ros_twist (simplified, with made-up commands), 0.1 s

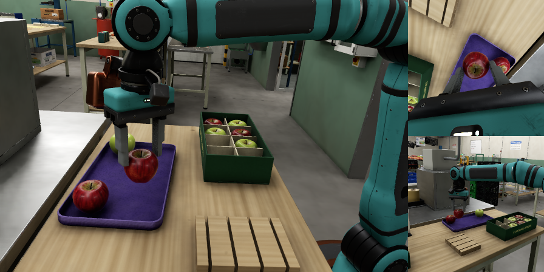R 691 182 989, 0 0 -100, 73 69 0, 59. Camera 591 675 1238, -2 -92 -39, -100 -1 8

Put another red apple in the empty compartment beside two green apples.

twist: {linear: {x: -0.105, y: -0.181, z: 0.047}, angular: {x: 0.00, y: 0.00, z: 0.10}}
gripper: {position: 0.056}
